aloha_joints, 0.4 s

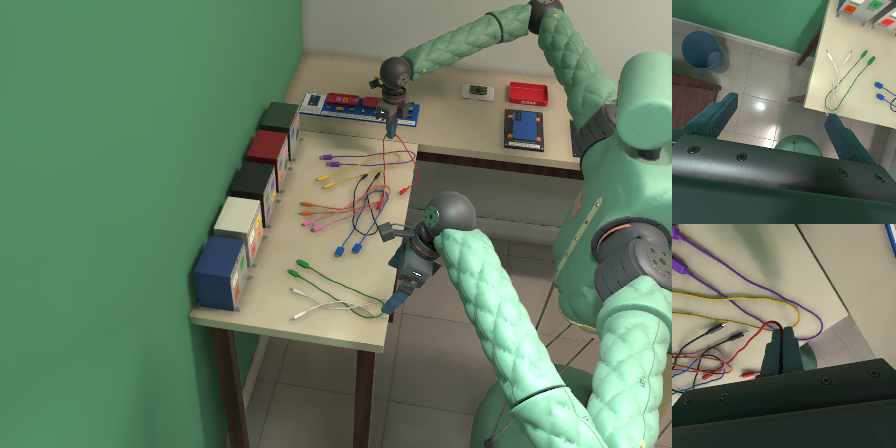R joints 117 77 -123 118 -87 82 -113, 629 -479 92, -1 0 -100, -47 -88 0, 2. L joints 118 78 -89 136 -87 92 -122, 554 357 341, 42 0 -91, 0 -100 0, 110. Torso joints 569. Base. Camera 519 1299 1366, 11 -72 -68, -99 -16 1
[2.063, 1.361, -1.557, 2.377, -1.514, 1.604, -2.124, 1.00, 2.047, 1.340, -2.139, 2.056, -1.524, 1.431, -1.969, 0.02, 0.569, 0.000, 0.000, 0.000]

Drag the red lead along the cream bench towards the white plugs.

[2.063, 1.360, -1.557, 2.377, -1.514, 1.604, -2.124, 1.00, 2.032, 1.416, -2.115, 1.987, -1.544, 1.462, -2.098, 0.00, 0.569, 0.000, 0.000, 0.000]
